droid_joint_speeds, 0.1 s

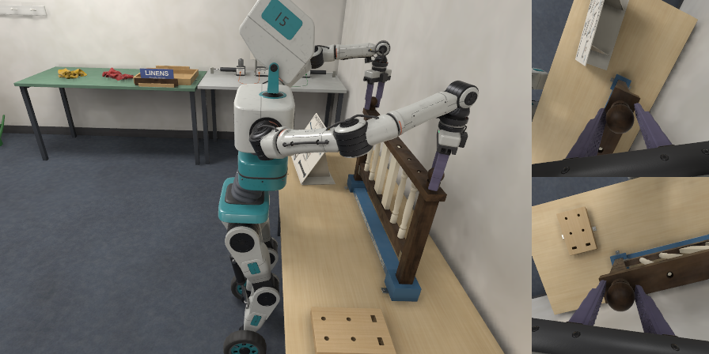R joints 116 42 -97 58 -79 109 -141, 544 -372 459, 0 1 -100, 39 92 1, 55. L joints 128 36 -123 58 -60 99 139, 551 343 460, -1 0 -100, 84 54 -1, 55. Torso joints 387. Base. Camera 38 -1260 958, 1 87 -49, 100 0 3

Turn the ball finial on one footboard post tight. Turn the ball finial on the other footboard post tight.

[0.00, 0.00, 0.00, 0.01, 0.00, 0.00, -0.01, 0.88, 0.00, 0.00, 0.00, 0.00, 0.00, 0.00, 0.01, 0.88, 0.000, 0.000, 0.000, 0.00]
